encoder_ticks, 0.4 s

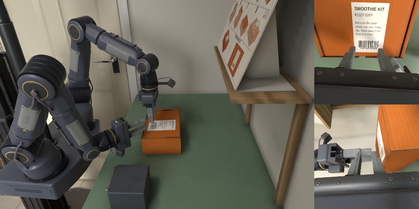R joints -7 37 -3 141 141 76 -102, 437 -17 118, 72 70 0, 0 0 -100, 23. L joints -52 37 -36 88 2 67 19, 463 48 118, 0 0 -100, 0 -100 0, 49. Torso joints 403. Base. Camera 647 -763 603, -17 87 -46, 99 16 -7
1973,2472,2016,3650,3656,2910,887,23,1461,2473,1636,3050,2074,2813,2268,49,403,0,0,2048

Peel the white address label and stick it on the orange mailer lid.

2080,2311,1951,3589,3421,2808,1097,50,1503,2387,1587,3023,2039,2895,2176,66,402,0,0,2048
